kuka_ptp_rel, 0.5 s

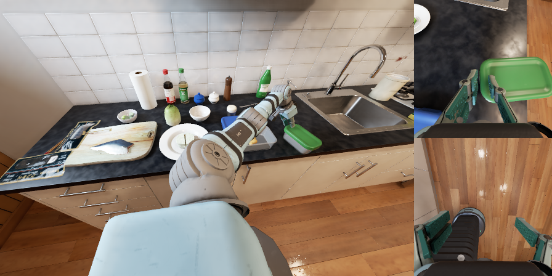R joints 70 0 45 0 -115 0, 553 -212 101, 0 0 -100, 0 -100 0, 120. L joints 59 46 35 41 -71 -26, 548 586 85, 58 5 -81, 19 -98 8, 21. Torso joints 374. Camera 32 81 547, 10 70 -71, 99 -14 0

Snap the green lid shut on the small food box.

R: PTP_REL {A1 0.13, A2 0.00, A3 -0.34, A4 0.00, A5 0.19, A6 0.00}
L: PTP_REL {A1 1.36, A2 -3.43, A3 10.51, A4 -14.39, A5 -10.22, A6 1.98}
L: GRIP(10.4)
